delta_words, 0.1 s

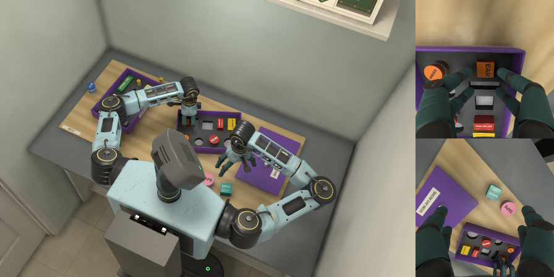R 151 1356 699, 0 100 0, -95 0 -33, 112, tips 19 -66 131, 19 66 131, -19 66 131, -19 -66 131. L -29 1489 983, 0 100 -1, 3 1 100, 38, tips 18 27 131, 19 -27 131, -19 -26 131, -19 26 131. Base. Camera 1555, 3 86 51, 100 -3 0

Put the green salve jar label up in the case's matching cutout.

R right 0 L left 43 up 37 near 13 tipnear 1 ccw 4 close 1t500500500i500500500m500500500r500500500 B500500500
